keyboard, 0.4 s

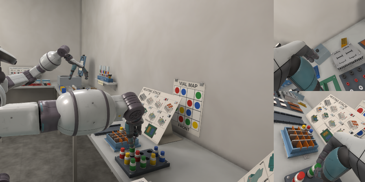R 2 369 794, 0 99 13, 30 -13 94, 3, tips 21 40 153, 24 73 155, 9 54 86. L -505 170 1591, 0 100 0, -84 0 -55, 119, tips 22 14 152, 30 -130 154, 6 -130 154. Base. Camera 458, 1 16 99, 100 -5 0

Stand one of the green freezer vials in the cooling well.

R> a18 r65 w35 x3 middle 0 0 -4
